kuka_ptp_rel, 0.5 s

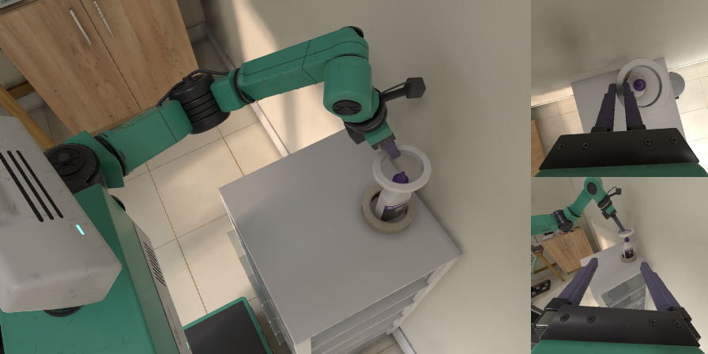R joints -14 53 43 98 -53 90 -49, 384 -299 284, 43 86 -27, 83 -49 -25, 80. L joints 76 22 -48 73 -129 96 25, 591 68 196, 43 -8 -90, -18 -98 0, 13. Torso joints 785. Camera 250 -253 879, 14 48 -87, 89 -44 -10

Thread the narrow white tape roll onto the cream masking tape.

R: PTP_REL {A1 0.02, A2 0.03, A3 -0.05, A4 0.07, A5 -0.01, A6 -0.07, A7 0.05}
L: PTP_REL {A1 -2.29, A2 0.52, A3 -0.94, A4 0.42, A5 -0.83, A6 -2.24, A7 0.69}
L: GRIP(0.1)
